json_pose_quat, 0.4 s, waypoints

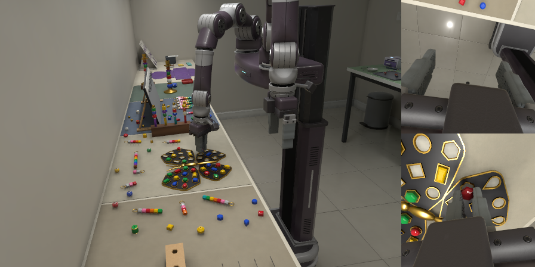R 344 95 37, 5 -7 -100, -76 -64 1, 16. L 163 491 241, 0 0 -100, 0 -100 0, 94. Base. Camera 470 1239 599, -10 -91 -40, -99 14 -6
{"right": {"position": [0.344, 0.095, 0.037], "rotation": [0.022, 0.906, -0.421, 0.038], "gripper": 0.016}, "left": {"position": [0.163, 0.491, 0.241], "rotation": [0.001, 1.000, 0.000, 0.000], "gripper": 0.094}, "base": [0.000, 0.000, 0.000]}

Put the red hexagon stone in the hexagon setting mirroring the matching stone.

{"right": {"position": [0.344, 0.095, 0.030], "rotation": [0.022, 0.906, -0.421, 0.036], "gripper": 0.000}, "left": {"position": [0.163, 0.492, 0.240], "rotation": [-0.001, 1.000, 0.000, 0.000]}}
